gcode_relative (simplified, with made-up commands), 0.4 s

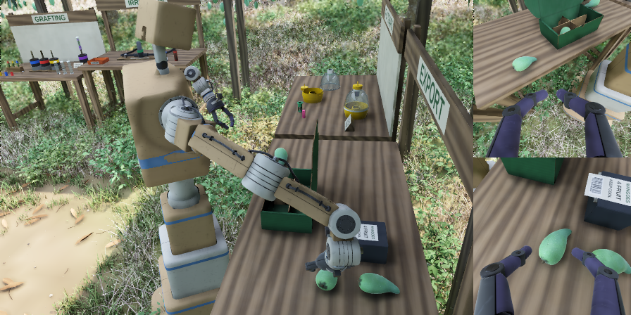R 334 -543 94, 15 56 -82, 96 -27 0, 66, tips 0 -42 146, 0 41 147. L 289 341 183, 33 -64 -69, -88 -47 0, 14, tips 0 15 146, 0 -15 147. Base. Camera -62 -1249 921, 20 85 -49, 96 -28 -9

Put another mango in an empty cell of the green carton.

T1 G91 G1 X0.1 Y-1.4 Z-0.5 A-0.2 B-0.1 C-0.5 S65.4
T2 G91 G1 X-0.7 Y0.1 Z0.1 A0.0 B0.0 C0.0 S13.9
